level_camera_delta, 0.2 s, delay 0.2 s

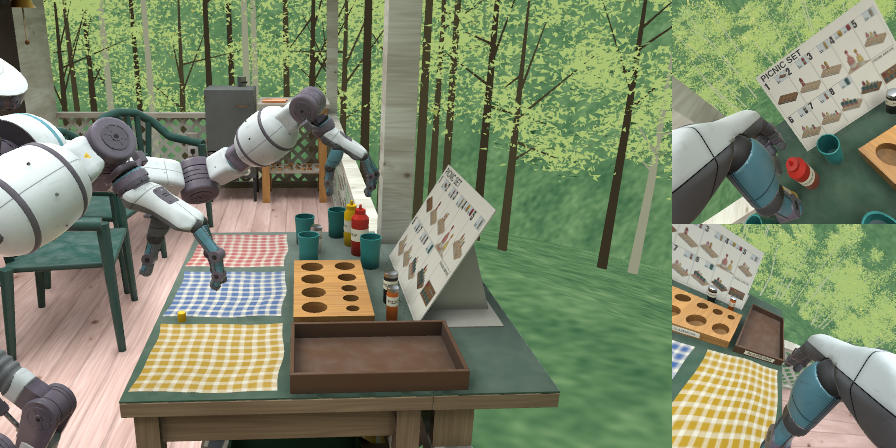R -271 435 1043, 0 100 0, 97 0 -26, 119, tips 21 -14 152, 30 130 154, 6 130 155. L 40 443 1661, -2 100 0, -100 -2 -2, 84, tips 22 -6 154, 30 -111 155, 6 -110 154. Base. Camera 633, 0 31 95, 100 -1 0

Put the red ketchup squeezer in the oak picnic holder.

R500500500500500500500 L534503503501495499501t500500500i500500500
